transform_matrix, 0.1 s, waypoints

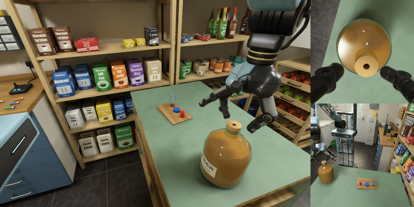R 771 128 267, 0 3 -100, -38 92 3, 56, tips 0 -40 176, 30 118 163, 0 39 178, -30 118 163. Camera 450 -172 550, 17 84 -52, 98 -22 -3
matrix: -0.925 -0.379 -0.004 0.771 -0.379 0.925 0.028 0.128 -0.006 0.027 -1.000 0.267; gripper: 0.056; thumb: 0.000 -0.040 0.176; index: 0.030 0.118 0.163; middle: 0.000 0.039 0.178; ring: -0.030 0.118 0.163

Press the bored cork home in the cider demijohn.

matrix: -0.929 -0.370 -0.014 0.776 -0.370 0.928 0.034 0.116 0.000 0.037 -0.999 0.273; thumb: 0.000 -0.041 0.176; index: 0.030 0.123 0.158; ring: -0.030 0.123 0.158
